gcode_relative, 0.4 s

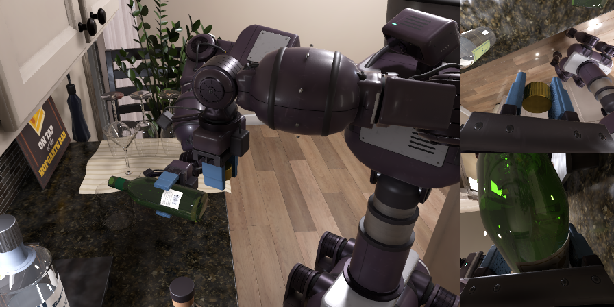R 567 -386 143, 94 34 1, 2 -4 -100, 73. L 599 -175 324, 0 1 -100, -98 -21 0, 33. Camera 1017 197 710, -65 -55 -52, -65 76 0

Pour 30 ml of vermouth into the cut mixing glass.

T1 G91 G1 X0.4 Y-0.3 Z2.9 A0.8 B0.3 C0.0 S62.9
T2 G91 G1 X0.0 Y0.0 Z0.0 A0.0 B0.0 C0.0 S0.0
